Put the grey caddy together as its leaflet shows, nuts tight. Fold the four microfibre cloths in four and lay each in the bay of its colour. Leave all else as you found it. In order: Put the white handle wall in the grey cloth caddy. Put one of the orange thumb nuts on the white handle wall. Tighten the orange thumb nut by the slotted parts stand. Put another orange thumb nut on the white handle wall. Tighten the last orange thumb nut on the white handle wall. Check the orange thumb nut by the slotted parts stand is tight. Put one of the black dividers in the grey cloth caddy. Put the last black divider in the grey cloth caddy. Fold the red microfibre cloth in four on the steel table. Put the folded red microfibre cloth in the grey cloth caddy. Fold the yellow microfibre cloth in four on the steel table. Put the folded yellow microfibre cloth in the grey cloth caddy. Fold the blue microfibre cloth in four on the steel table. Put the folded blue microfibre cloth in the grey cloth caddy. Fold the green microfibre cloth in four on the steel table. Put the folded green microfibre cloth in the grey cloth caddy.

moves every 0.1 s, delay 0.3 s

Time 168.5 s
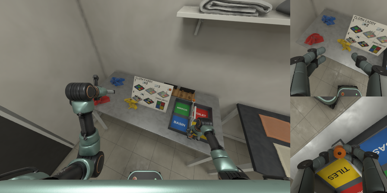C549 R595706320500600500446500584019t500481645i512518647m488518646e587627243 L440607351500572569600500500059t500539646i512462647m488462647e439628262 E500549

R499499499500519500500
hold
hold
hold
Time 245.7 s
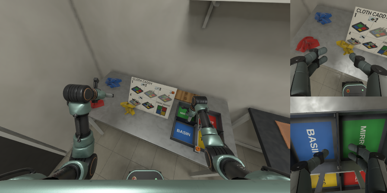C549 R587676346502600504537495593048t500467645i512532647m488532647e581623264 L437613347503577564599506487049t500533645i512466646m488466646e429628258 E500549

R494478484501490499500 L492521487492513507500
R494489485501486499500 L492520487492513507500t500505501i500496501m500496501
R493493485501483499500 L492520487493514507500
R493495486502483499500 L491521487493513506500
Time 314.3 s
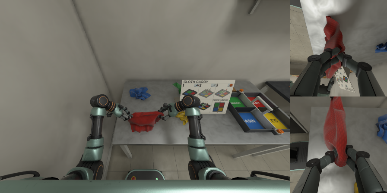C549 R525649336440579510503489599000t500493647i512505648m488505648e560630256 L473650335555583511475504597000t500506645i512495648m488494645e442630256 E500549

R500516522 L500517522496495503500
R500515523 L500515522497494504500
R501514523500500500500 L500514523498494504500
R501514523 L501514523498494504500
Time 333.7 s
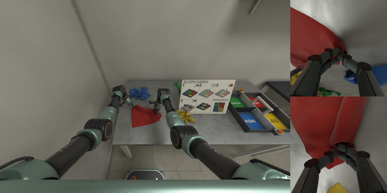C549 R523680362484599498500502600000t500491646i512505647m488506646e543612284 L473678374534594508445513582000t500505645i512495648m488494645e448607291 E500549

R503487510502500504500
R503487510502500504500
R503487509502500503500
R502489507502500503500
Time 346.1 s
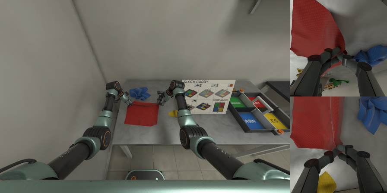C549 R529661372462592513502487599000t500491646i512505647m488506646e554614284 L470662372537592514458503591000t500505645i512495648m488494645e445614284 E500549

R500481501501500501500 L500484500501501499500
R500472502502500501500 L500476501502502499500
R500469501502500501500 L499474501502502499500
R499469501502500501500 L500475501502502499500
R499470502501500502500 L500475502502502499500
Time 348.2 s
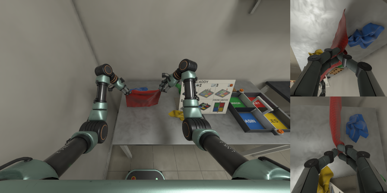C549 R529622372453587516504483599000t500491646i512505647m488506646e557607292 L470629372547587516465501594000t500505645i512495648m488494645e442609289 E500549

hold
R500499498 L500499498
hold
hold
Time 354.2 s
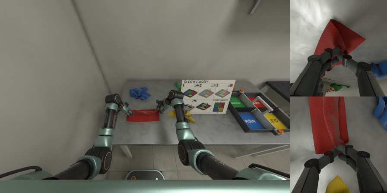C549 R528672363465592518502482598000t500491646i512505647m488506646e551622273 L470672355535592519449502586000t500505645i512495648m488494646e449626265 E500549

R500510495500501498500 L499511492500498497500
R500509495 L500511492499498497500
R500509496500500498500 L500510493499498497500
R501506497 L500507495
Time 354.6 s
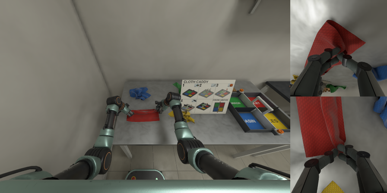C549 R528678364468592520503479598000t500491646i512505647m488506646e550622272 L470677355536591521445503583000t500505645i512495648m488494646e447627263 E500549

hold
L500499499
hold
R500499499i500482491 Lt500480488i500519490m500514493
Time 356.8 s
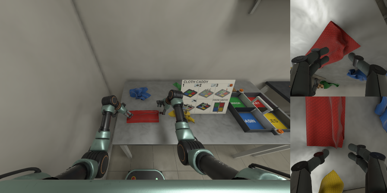C549 R532669361472595516488480597044t500469645i512530647m488530647e551622272 L465669352535592520431511572044t500531645i512470647m488470646e445628261 E500549

R507488495500487495500 L489489497492485500500
R507489496500487494500 L489489497493485500500
R507489496500486494500 L490489498493485501500
R506490496500488495500 L492490497494488501500
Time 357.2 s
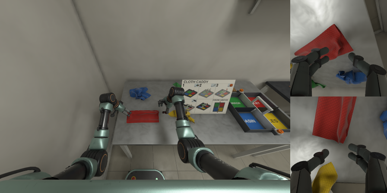C549 R535665360477596512469481593044t500469645i512530647m488530647e551621274 L461665351530594517417516554044t500531645i512470647m488470646e443627263 E500549

R505493496500492496500 L494492498496491501500
R502496498500496498500 L496496498498495500500
L499498499499498500500
L500499499
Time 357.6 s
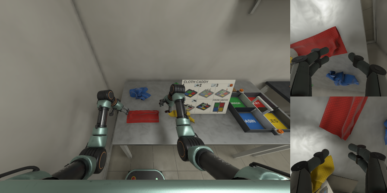C549 R538662358482598509452483586044t500469645i512530647m488530647e551620275 L457661350526595515409519537044t500531645i512470647m488470646e442626265 E500549

hold
R501499498 B500500501
B500500511
B500500529
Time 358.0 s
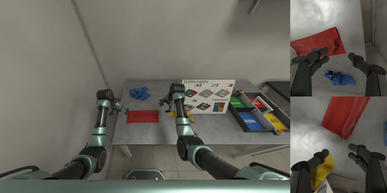C549 R538661358482598509451484586044t500469645i512530647m488530647e550620275 L457661350526596514408520535044t500531645i512470647m488470646e442626265 E500549

B500500546
B500500553
B500500550
B500500536
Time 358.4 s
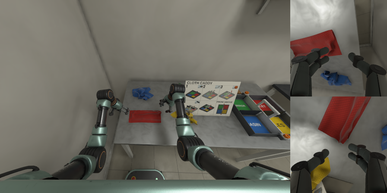C549 R538661358482598509451484586044t500469645i512530647m488530647e550620275 L456661350526596514408519535044t500531645i512470647m488470646e441626265 E500549

R501499499 B500500517
hold
hold
hold
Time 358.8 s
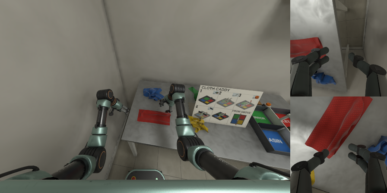C549 R538661358483598509451484586044t500469645i512530647m488530647e551620275 L457661350526595514409520535044t500531645i512470647m488470646e442626265 E500549

hold
hold
R501500497500496499500m500499500 L497498493500498501500
R503502495500491498500t500506499i500495499m500495499 L494497486500495502500
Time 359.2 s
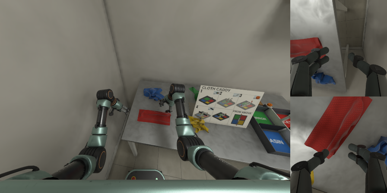C549 R538661358482598509451484586044t500469645i512530647m488530647e550620275 L456661350526596514408520535044t500531645i512470647m488470646e441626265 E500549

R504504494500487497500t500503500i500497500m500497500 L491497479500492502500
R504504493500485497500t500507499i500494499m500494499 L490496477500491502500
R503504492500484496500t500499500i500500501m500499500 L489496476500491503500
R504505492500484496500m500501500 L489496476500491503500
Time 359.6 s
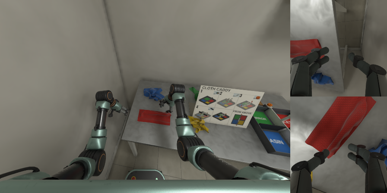C549 R539662357484598507444485582039t500471645i512528646m488528646e551620275 L455661347524596515407518531044t500531645i512470647m488470646e441627262 E500549

R504505493500484496500 L489497475500491503500
R504505493500484496500t500499501 L489497475500491503500
R504505492500483496500 L490496475499491503500
R504504492500484496500 L489496476499491503500
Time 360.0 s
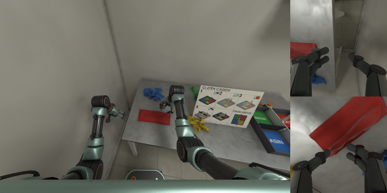C549 R541665354488599503425489565038t500472645i512527647m488526646e550621274 L450659336517597519402514517044t500531645i512470647m488470646e440631251 E500549

R504504493500484496500 L489496476500491503500
R504505493500484496500 L489497476500491503500
R504505492500483496500 L489497475500491503500
R504505492500484497500 L490496476500491502500
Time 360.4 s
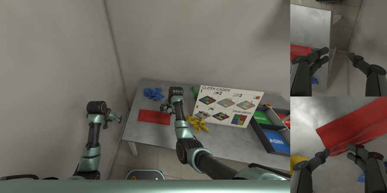C549 R542667352493600501411493546038t500472646i512527647m488527646e549622272 L445658327511597520401510504044t500531645i512470647m488470646e438633242 E500549

R504507493500485497500 L489496475500491503500
R504510494500486497500 L489496476499491503500
R502516496500491497500 L491497480499492502500
R501520498 L494498485500494502500
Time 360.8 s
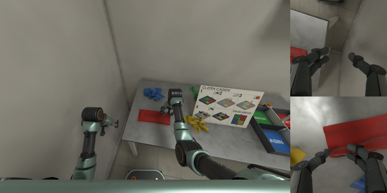C549 R544670349498600500403498524038t500472646i512527647m488527646e548623270 L440657317504598521401506491044t500531645i512470647m488470646e436633232 E500549

R500515499 L496499491
R501506499 L499499496
hold
hold
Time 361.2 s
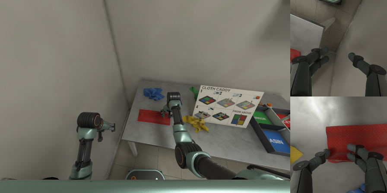C549 R545676348500600500401501516038t500472646i512527647m488527646e548624269 L437656311500598521402504483044t500531645i512470647m488470646e434633227 E500549

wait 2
R499503499
R499508500
R498510500
R499510500501500501500
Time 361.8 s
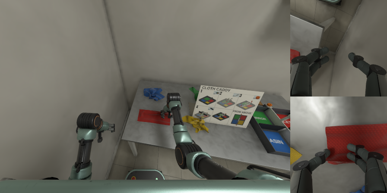C549 R545677348500600500401500517038t500472646i512527647m488527646e548624269 L437656311500598521402503483044t500531645i512470647m488470646e434633227 E500549

R498510500
R499510499
R499505500
R500501500500501500500
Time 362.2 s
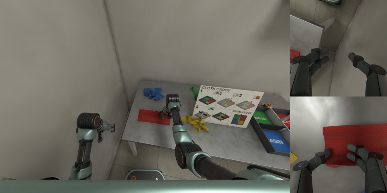C549 R544681349500600500401500517038t500472646i512527647m488527646e548624269 L437656311500598521402503483044t500531645i512470647m488470646e434633227 E500549

Ri500500499
R500500499
Rt500505499i500495499m500496500
Rt500506500i500495500
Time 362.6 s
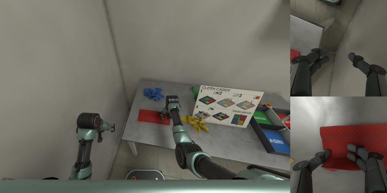C549 R544683349500600500402500517038t500472646i512527647m488527646e548624269 L437656311500598521402503483044t500531645i512470647m488470646e434633227 E500549

Rm500495500
Rt500505500i500496500m500495500
Rt500505500i500496500m500495500
Rt500505500i500496500m500495500
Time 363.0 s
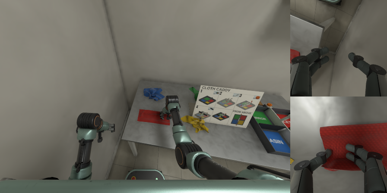C549 R544683349500600500402500518029t500477646i512523646m488524646e548624269 L437656311500598521402503483044t500531645i512470647m488470646e434633227 E500549

Rt500505500i500496500m500495500
Rt500505500i500496500m500495500
Rt500505500i500496500m500495500
Rt500505500i500496500m500495500
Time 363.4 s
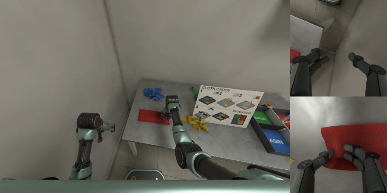C549 R544683349500600500402500518020t500481645i512519646m488519646e548624269 L437656311500598521402503483044t500531645i512470647m488470646e434633227 E500549

Rt500505500i500496500m500495500
Rt500505500i500496500m500495500
Rt500505500i500496500m500495500
Rt500505500i500495500m500495500
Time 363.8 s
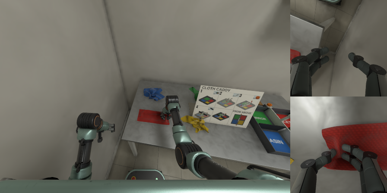C549 R544683349500600500402500518008t500488645i512514646m488512647e548624269 L437656311500598521402503483044t500531645i512470647m488470646e434633227 E500549

Rt500505500i500495500m500495500
Rt500506500i500495500m500494500
Rt500501499i500495500m500493499
Ri500494500m500492499
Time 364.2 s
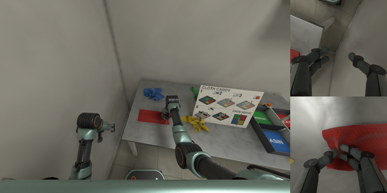C549 R544683349500600500402500518001t500491646i512510647m488509647e548624269 L437656311500598521402503483044t500531645i512470647m488470646e434633227 E500549

Ri500493499m500497498
Ri500493499
Rt500504498i500497498m500496498
Rt500507497i500496498m500492498
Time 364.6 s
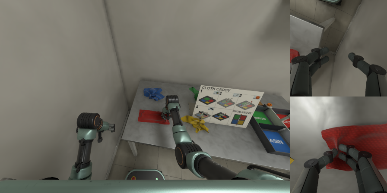C549 R544683349500600501402500518000t500489647i512507648m488506648e548624269 L437656311500598521402503483044t500531645i512470647m488470646e434633227 E500549

Rt500511496i500493497m500490497
Ri500493497
hold
hold
Rt500512494i500492496m500489495
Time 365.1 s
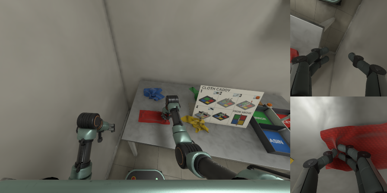C549 R544683349500600501402500518000t500490646i512506647m488506648e548624269 L437656311500598521402503483044t500531645i512470647m488470646e434633227 E500549

Rt500518491i500487494m500484493
Rt500523487i500483491m500481490
hold
Rm500481490
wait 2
R500496499
R499490498499499500500
R497484499
R496480500
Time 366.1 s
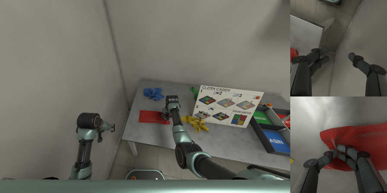C549 R544683349500600500402500517000t500490646i512505646m488505647e548624269 L437656311500598521402503483044t500531645i512470647m488470646e434633227 E500549

R495479499
R494480499
R495483499
R496487500
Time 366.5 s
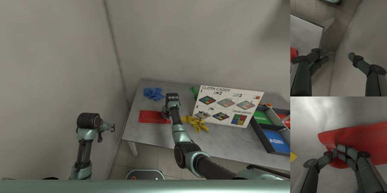C549 R542676349500600500401500517000t500490646i512505646m488505647e546623269 L437656311500598521402503483044t500531645i512470647m488470646e434633227 E500549

hold
hold
hold
hold
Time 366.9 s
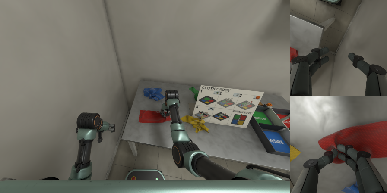C549 R540671349500600500401500517000t500490646i512505646m488505647e544622270 L437656311500598521402503483044t500531645i512470647m488470646e434633227 E500549

hold
R502503499
R504508499
R506514498
R507517498501500499500
R506519499
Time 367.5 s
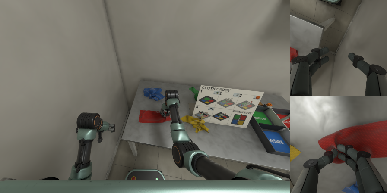C549 R541673349500600500401500517000t500490646i512505646m488505647e545623270 L437656311500598521402503483044t500531645i512470647m488470646e434633227 E500549

R504517499
R503515499
R503511499
hold
